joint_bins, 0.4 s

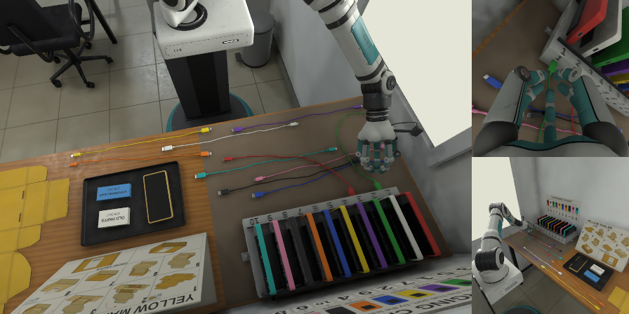R joints -51 60 72 -78 39 -140, 672 498 884, 79 -2 -62, -21 -95 -23, 26, tips 0 -21 147, 20 -6 147, 12 17 146, -13 17 147, -20 -7 147. Torso joints 675. Base. Camera 843 25 1599, -38 6 -92, 20 98 -2

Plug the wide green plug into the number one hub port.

135 139 109 150 118 101 42 128 128 128 128 128 128 128 128 128 128 128 128 128 128 128 128 128 128 128
